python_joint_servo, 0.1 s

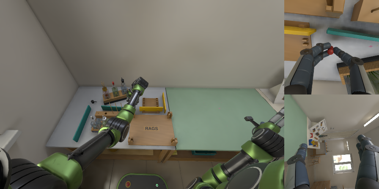R joints 53 -1 141 1 -88 0, 392 -625 344, 61 -79 4, -2 3 100, 126, tips 0 -75 146, 12 74 147, -12 74 147. L joints -19 40 58 -40 -108 -80, 665 92 68, 0 0 -100, -1 100 0, 5, tips 0 11 145, 12 -10 146, -12 -11 146. Torso joints 561. Base. Camera 112 1 805, 66 2 -75, 3 -100 0
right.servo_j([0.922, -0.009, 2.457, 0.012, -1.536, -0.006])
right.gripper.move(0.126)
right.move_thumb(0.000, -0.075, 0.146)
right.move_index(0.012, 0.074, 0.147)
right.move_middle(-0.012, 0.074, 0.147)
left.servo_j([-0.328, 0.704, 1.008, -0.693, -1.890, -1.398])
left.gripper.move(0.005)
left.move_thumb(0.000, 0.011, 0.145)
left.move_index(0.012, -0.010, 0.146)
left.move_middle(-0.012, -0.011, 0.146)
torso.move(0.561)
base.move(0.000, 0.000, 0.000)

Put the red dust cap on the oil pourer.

left.servo_j([-0.326, 0.731, 1.168, -0.740, -1.966, -1.518])
left.gripper.move(0.000)
left.move_thumb(0.000, 0.007, 0.143)
left.move_index(0.012, -0.007, 0.145)
left.move_middle(-0.012, -0.007, 0.145)
